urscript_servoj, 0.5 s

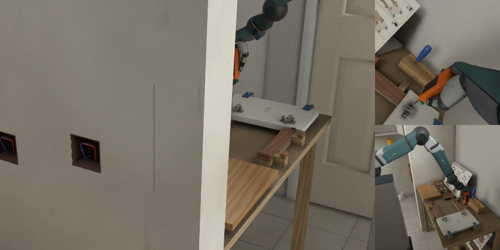R joints 93 57 97 -15 -3, 42 -624 192, -3 -7 -100, -1 -100 7, 36, tips 14 18 124, 24 68 126, 6 70 125. Torso joints 921. Base. Camera 1769 136 825, -81 -43 -41, -48 88 2
servoj([1.6198, 1.0022, 1.6867, -0.2657, -0.0526])
rq_move(160)
set_thumb([0.014, 0.018, 0.124])
set_index([0.024, 0.068, 0.126])
set_middle([0.006, 0.070, 0.125])
set_torso([0.921])
set_base([0.000, 0.000, 0.0000])

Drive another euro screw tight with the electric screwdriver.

servoj([1.6083, 0.9856, 1.6863, -0.2477, -0.1304])
rq_move(201)
set_thumb([0.019, 0.060, 0.109])
set_index([0.021, 0.047, 0.118])
set_middle([0.005, 0.048, 0.117])
set_base([0.000, 0.000, 0.0003])
